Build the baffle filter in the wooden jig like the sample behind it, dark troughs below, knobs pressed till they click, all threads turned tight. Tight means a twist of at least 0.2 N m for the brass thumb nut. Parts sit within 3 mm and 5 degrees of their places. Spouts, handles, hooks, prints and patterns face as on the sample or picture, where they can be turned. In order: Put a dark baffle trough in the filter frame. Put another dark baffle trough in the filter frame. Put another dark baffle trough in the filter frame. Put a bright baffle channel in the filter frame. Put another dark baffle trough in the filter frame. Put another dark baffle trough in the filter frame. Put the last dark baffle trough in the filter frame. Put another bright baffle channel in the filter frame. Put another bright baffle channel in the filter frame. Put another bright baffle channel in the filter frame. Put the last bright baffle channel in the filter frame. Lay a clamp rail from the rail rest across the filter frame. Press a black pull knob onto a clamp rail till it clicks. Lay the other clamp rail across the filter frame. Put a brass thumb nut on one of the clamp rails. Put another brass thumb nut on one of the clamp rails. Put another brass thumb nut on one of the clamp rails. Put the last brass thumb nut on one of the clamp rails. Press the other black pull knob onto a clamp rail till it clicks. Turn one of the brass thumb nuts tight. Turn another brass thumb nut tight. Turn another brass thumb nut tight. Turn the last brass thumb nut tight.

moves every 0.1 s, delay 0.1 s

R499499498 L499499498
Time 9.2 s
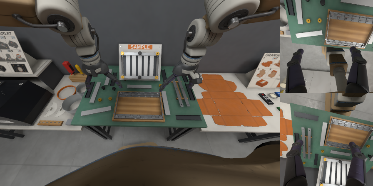C553 R544586322500600500401500487126t500426646i500574647e593499302 L459585322500600500599500514126t500575646i500426647e420499287

R500499498 B503500501
B510500503
L500499500 B519499506
B527499508
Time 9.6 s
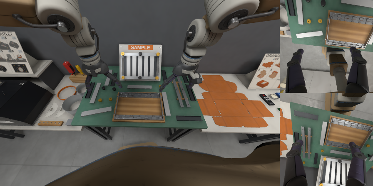C553 R544586322500600500401500487126t500426646i500574647e593499303 L459585322500600500599500513126t500575646i500426647e420499287

B533499510
B536499511
B537499511
R499498498 B533499510
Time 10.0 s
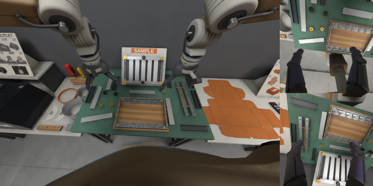C553 R544586322500600500401500487126t500426646i500574647e593499300 L459586322500600499599500514126t500575646i500426647e421499285

B527500508
B519500506
B509500502
hold
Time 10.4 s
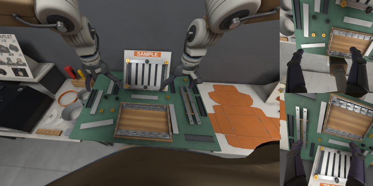C554 R545586321500600500401500487126t500426646i500574647e593499301 L460585321500600499599500513126t500575646i500426647e420499285

hold
hold
hold
hold
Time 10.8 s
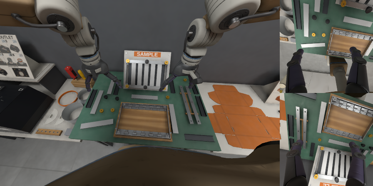C553 R544586322500600500401500487126t500426646i500574647e593499303 L459585322500600500599500513126t500575646i500426647e420499287

hold
hold
hold
hold
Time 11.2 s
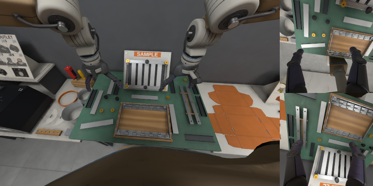C553 R544586322500600500401500487126t500426646i500574647e593499302 L460585322500600500599500513126t500575646i500426647e420499287

hold
R501500499t500510500i500490500 L498500499500498500500t500489500i500511500
R504502499t500512500i500488500 L496503500500494500500t500488500i500512500
R510507499500501500500t500511500i500489500 L492507502499487500500t500489500i500511500
R515511500500502500500t500508499i500490499 L488510503499480499500t500492499i500510499
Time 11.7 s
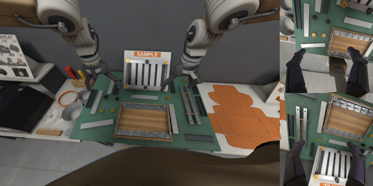C553 R545586322500600500401500487114t500434647i500565647e593499303 L459586322500600499599500517114t500566647i500435647e420499287

R518513501500503500500t500506500i500489500 L485513505499475499500t500494500i500511500
R519513500500503500500t500505500i500489500 L484514505498474499500t500495500i500511500
R520514500500503500500t500506500i500488500 L483515505498473499500t500494500i500512500
R520515500501503500500t500507500i500489500 L483515505499473499500t500493500i500512500
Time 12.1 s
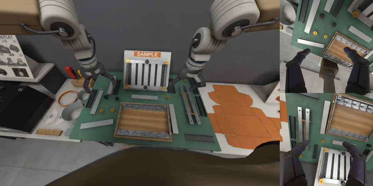C553 R552592322500600500400499490093t500443646i500553647e599504302 L454591325502600497588500547093t500557646i500447647e416505289

R520515500501503499500t500508500i500489500 L484515505499473499500t500492500i500512500
R520514500500502499500t500508500i500488500 L484514505499474499500t500492500i500512500
R520513501500502500500t500508500i500488500 L484514505499474499500t500492500i500512500
R520514501500503500500t500508500i500488500 L483515505499473499500t500492500i500511500
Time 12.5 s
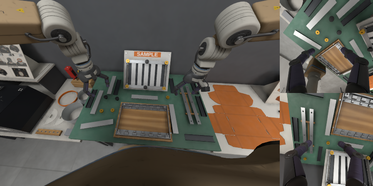C553 R561598323500600500400500494071t500452646i500539647e606508301 L447598327504600496564500577070t500548646i500461647e410511290

R520514500500503500500t500508500i500495500 L484514505500473499500t500492500i500505500
R520514500501503499500t500511500i500495500e510508496 L484514505500473498500t500489500i500504500
R520514500501503499500t500512500 L483515505500473498500t500488500
R519514501500503500500t500504499i500491498 L483515505500474498500t500496499i500510498
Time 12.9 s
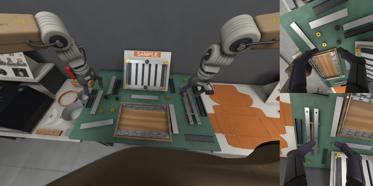C553 R569605324500600500400500498050t500463646i500530647e612513299 L441604330508600497530500595050t500537646i500470647e405518290

R520514501500503500500t500516496i500473491 L484514505500474498500t500484495i500527490
R520514501t500506499i500492498 L485514505501474498500t500493499i500508498
R520514501500502500500t500501501i500508502 L484515505501473498500t500499501i500492502
R519514500500503500500 L484515505501473499500i500484505
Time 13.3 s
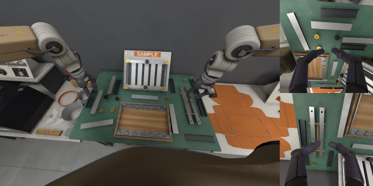C553 R578611325500600500400500502018t500477644i500512642e617517296 L434611333511599501492500600017t500522643i500488642e399524289

R519514500501503499500e511517495 L484514505501473499500
R520514500501503499500e510516495 L484514504501473498500
R520514501500503500500 L484514504501474498500t500501500
R519514501500503500500 L484515505501474498500
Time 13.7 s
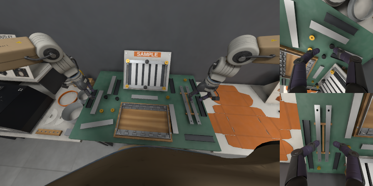C553 R586618325500600500400500506038t500473646i500527647e622523293 L428618336512599506455500589037t500527646i500473646e394530287

R518513501e507514495 L485514505502474499500
R519513500501502500500 L485514505502474499500
R519513500501503500500 L485514504502474499500
R517513500 L485514504502475499500
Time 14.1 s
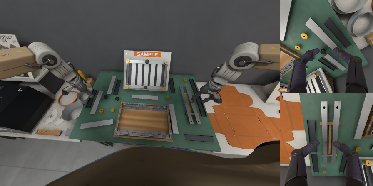C553 R594624326500600500400500509038t500472646i500527647e626528290 L422624338510599512425500567038t500528646i500473646e391536285

R516513500500502499500 L485513504502475499500e499508500
R515512501500502499500e502512498 L486513505502476499500e501509500
R514511501500502500500 L487512504502478499500
R513511500500502500500 L489513503502480500500
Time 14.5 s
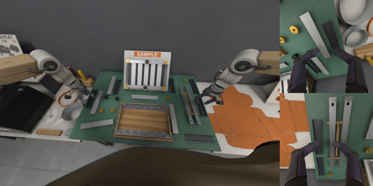C553 R601630327500600500401500512038t500472646i500527647e627532289 L416630341506598517407500536038t500528646i500473646e389540284

R511510499501502500500 L490511503502482500500
R509509499 L491509502501485500500
R505506499 L493506501501489500500
R502503499 L496503500501494500500
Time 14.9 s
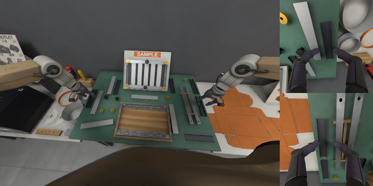C553 R606635327500600500401500515038t500472646i500527647e628535287 L411635343502598520401500511038t500528646i500473646e389544284

hold
hold
hold
R500498499500501500500
hold
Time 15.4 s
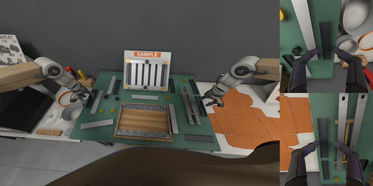C553 R607636327500600500401500515038t500472646i500527647e629536287 L411636343501598521400500505038t500528646i500473646e389545284

hold
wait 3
R498497498 L499498497
L499497497
R499497498
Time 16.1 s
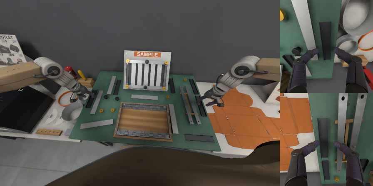C553 R607636327500600500401500515038t500472646i500527647e629536287 L410636343501598521400500506038t500528646i500473646e389545284

hold
hold
R500500500500499500500
R502502502500498500500
R505507506500496499500
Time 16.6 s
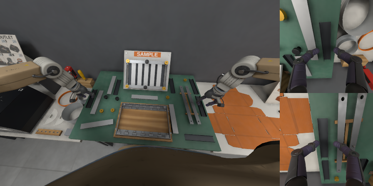C553 R607636327500600500401500515038t500472646i500527647e629536287 L410636343501598521400500506038t500528646i500473646e389545284

R506511508500494499500
R505514507500495500500
R503514503t500505500i500495500
R501511500
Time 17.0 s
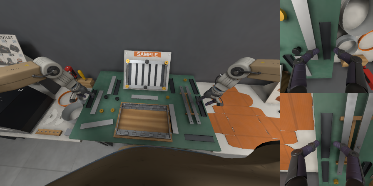C553 R609641330500600500400500509038t500472646i500527647e626538290 L410636343501598521400500506038t500528646i500473646e389545283

R500506498t500505500i500495500
R499502499t500505500i500495500
Rt500505499i500493498
R499498499t500514495i500478492
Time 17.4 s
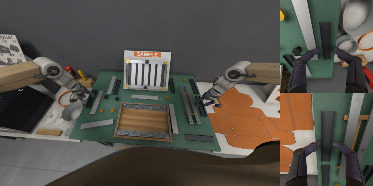C553 R610645331500600500400500508029t500477646i500523647e625540291 L410636343501598521400500506038t500528646i500473646e389545283

R499497498t500524489i500466483
R499493498t500526487i500462480
R498488498t500527487i500462480
R490481497t500526488
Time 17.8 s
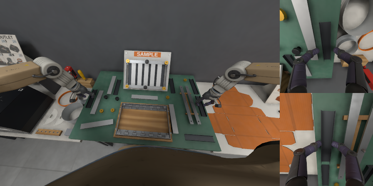C553 R610644331500600500400500508025t500480645i500521646e626539291 L410636343501598521400500506038t500528646i500473646e389545283

R479477494
R461476490499499500500
R447478486
R437482484
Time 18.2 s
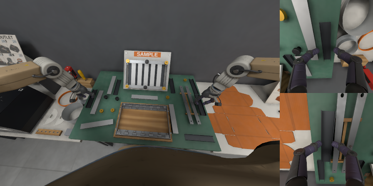C553 R601636329500600500400500508025t500480645i500522646e626536291 L410636343501598521400500506038t500528646i500473646e389545284

R435488483499500500500
R433493482498500500500e463498532
R434495482e457499533
R432495483e451501532
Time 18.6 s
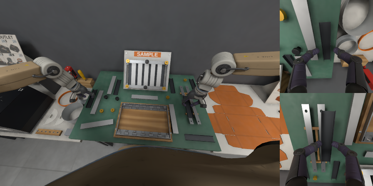C553 R576631322501600499400501507025t500480645i500522646e616535300 L410636343501598521400500506038t500528646i500473646e389545284

R434495483499500501500e448502529
R434496483e443502525
R435498483498500501500
R435500483
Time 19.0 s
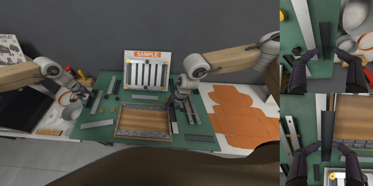C553 R548630316501600498400501507025t500480645i500522646e595535312 L411636343501598521400500506038t500528646i500473646e389545283

R436502484
R437503483
R440503484499500501500
R447504485e446506494
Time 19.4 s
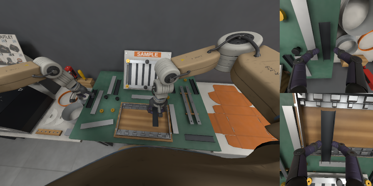C553 R525631310500600496400501507025t500480645i500522646e569539316 L411636343501598521400500506038t500528646i500473646e389545283

R455505487e454501491
R470504491e468496492
R483503495500500501500e479497495
R494501497
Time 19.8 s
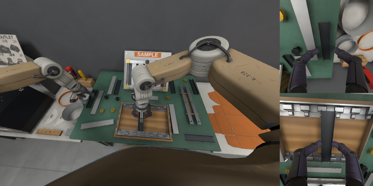C553 R503634305500600495400501507025t500480645i500522646e550540313 L411637343501598521400500505038t500528646i500473646e390545283

hold
hold
hold
hold
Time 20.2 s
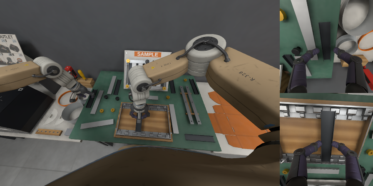C553 R501634304500600495400500507025t500480645i500522646e548539313 L411636343501598521400500506038t500528646i500473646e390545283

hold
R502499500
R504499500
hold
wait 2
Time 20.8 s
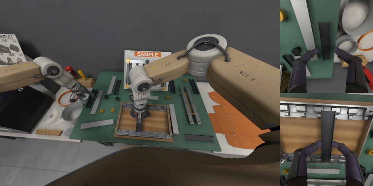C553 R502634304500600495400500507025t500480645i500522646e549539313 L411636343501598521400500506038t500528646i500473646e390545283

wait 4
L502498499
L503498499
hold
hold
hold
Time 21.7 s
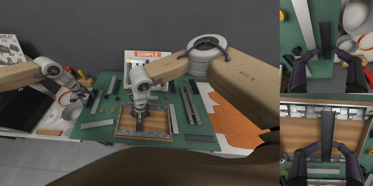C553 R502634304500600495400500507025t500480645i500522646e549539313 L411636343501598521400500505038t500528646i500473646e390545284

R501500499 L502500500
R502502499 L502502502
R503505499 L502507505500499500500
R503508500 L502511508
R503510500 L502512506
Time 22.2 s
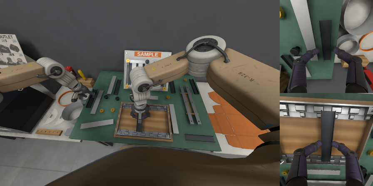C553 R502636304500600495400500507025t500480645i500522646e549540313 L412639345501598520400500505038t500528646i500473646e392546285

R502511499 L502510502
R501508499 L502509499
R501505501 L501507498t500496500i500505500
R502503501501500500500 L501504499
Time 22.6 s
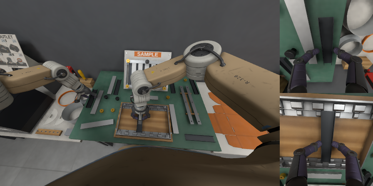C553 R502640305500600495400500507025t500480645i500522646e549543312 L412643346501598520400500505038t500528646i500473646e395549286

R502502501503500500500 L501501499t500496500
R501501500504500500500 Lt500496500i500505500
R501501499503500500500t500519492i500470486 Lt500496500i500505500
R501500498502500500500t500507498i500489497 L501496498t500496499i500507498
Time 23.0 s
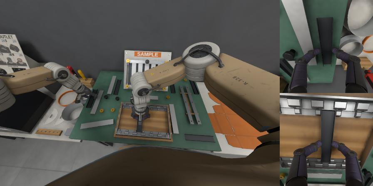C553 R502641306500600498400500508025t500480645i500522646e548544312 L412645346501598521400500505029t500523646i500477647e395550286

Rt500499500i500501500 L501494498t500486495i500521492
Rt500497500i500503500 L503489498t500477490i500534483
R501497499t500496500i500504500 L507484495t500474488i500537480
R501495499 L520480487500500501500t500473488i500537480
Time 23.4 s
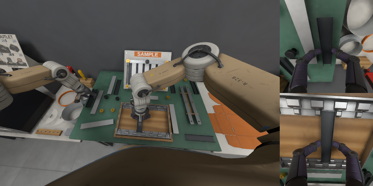C553 R502641305500600499400500507031t500477646i500524646e548544312 L412642346501598521400500505025t500522645i500480646e395549286

R501492499 L534479479499500502500t500474488
R502488499t500498500 L546482472499501503500e510491508
R503484500 L555484467499501504500
R509483504501500500500 L559488465498501504500e528494516
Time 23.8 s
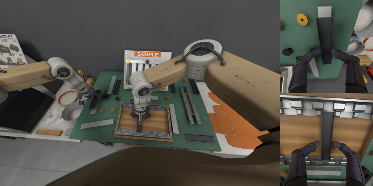C553 R502638305500600499400500507036t500474646i500526647e548542313 L427635337498598520400497505025t500521645i500479646e394545286

R519483510503500500500t500499500i500501500 L560489465498500503500e539487520
R534486519504500500500 L560489465498500503500e547475521
R547489527505500499500 L559489465498501503500
R556492533506499499500t500499500e550486507 L558491465498501503500e560476515
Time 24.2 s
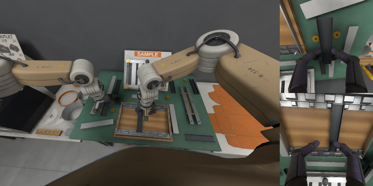C553 R512632311500600504400500507038t500473646i500527647e556537315 L451630323493598519400492506025t500521645i500479646e408540294

R558495534506499499500e552488503 L555493466498500503500
R558496534507499500500e553491499 L549498469499500503500e561484503
R557498533506500499500e551496495 L543504472499500503500
R557499533506500499500e551498491 L530506480
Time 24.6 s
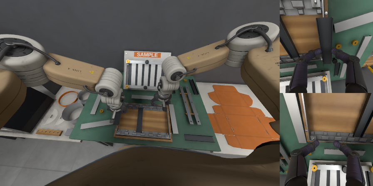C553 R535631326500599512400499506039t500472646i500527647e576533316 L471630310489598517401488507025t500521645i500479646e432533298

R558500534506499499500e548498488 L519506487499500501500
R557501534507499499500e546500485 L507503494
R555502533507500499500e540502484
R556502532507500499500e539506482 L499499499
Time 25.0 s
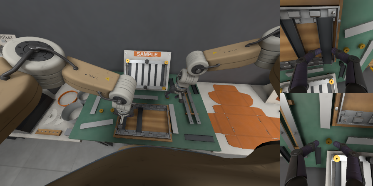C553 R558631340501598521400500505039t500472646i500527647e597531311 L478631306487598517401486507025t500521645i500479646e443534297

R557502533507499499500e537510480
R558503533507499500500
R556504532506499500500
R554503532506499499500e518512486 Le500500501
